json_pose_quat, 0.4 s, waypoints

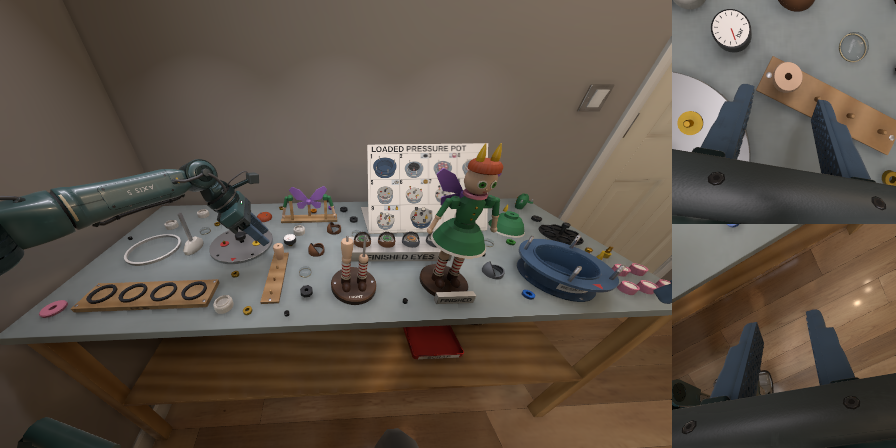R 435 -421 940, 31 1 -95, 1 -100 -1, 35. L 554 323 846, 26 -44 -86, -86 -51 0, 46. Base. Camera 116 20 1200, 82 19 -54, 22 -97 0
{"right": {"position": [0.435, -0.421, 0.940], "rotation": [0.005, -0.988, -0.003, -0.156], "gripper": 0.035}, "left": {"position": [0.554, 0.323, 0.846], "rotation": [0.131, 0.837, -0.479, 0.230], "gripper": 0.046}, "base": [0.000, 0.000, 0.000]}

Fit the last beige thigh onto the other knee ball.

{"left": {"position": [0.567, 0.296, 0.791], "rotation": [0.128, 0.836, -0.480, 0.233]}}
